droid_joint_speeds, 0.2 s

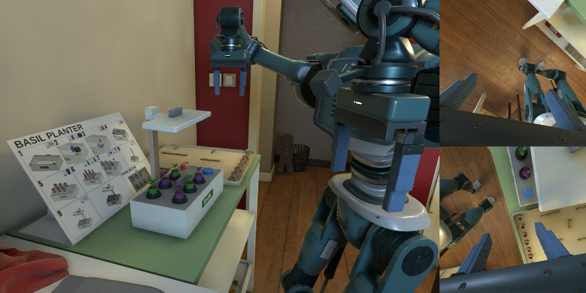R joints 118 51 -87 116 117 -103 5, 356 -196 360, 1 0 -100, 89 -45 1, 70. L joints 98 91 -69 138 113 -108 51, 253 329 293, 0 -1 -100, 0 -100 1, 110. Torso joints 473. Base. Camera 490 643 447, -12 -95 -30, -99 12 0

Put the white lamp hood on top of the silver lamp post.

done
